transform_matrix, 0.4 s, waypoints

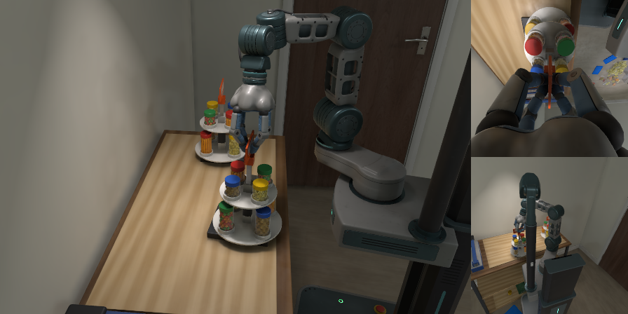R 405 166 278, -2 25 -97, -76 63 18, 4, tips 0 -11 156, 12 0 156, 0 12 156, -11 0 156. Base. Camera 200 1084 806, 22 -83 -51, -96 -26 2
matrix: -0.654 -0.756 -0.025 0.405 -0.736 0.629 0.252 0.166 -0.175 0.183 -0.968 0.278; gripper: 0.004; thumb: 0.000 -0.011 0.156; index: 0.012 0.000 0.156; middle: 0.000 0.012 0.156; ring: -0.011 0.000 0.156
base: 0.000 0.000 0.000

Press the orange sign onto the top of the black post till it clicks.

matrix: -0.653 -0.757 -0.023 0.405 -0.736 0.628 0.252 0.166 -0.176 0.181 -0.968 0.268; gripper: 0.000; thumb: 0.000 0.025 0.126; index: -0.038 0.000 0.099; middle: 0.001 -0.038 0.099; ring: 0.038 0.000 0.100
base: 0.000 0.000 0.001
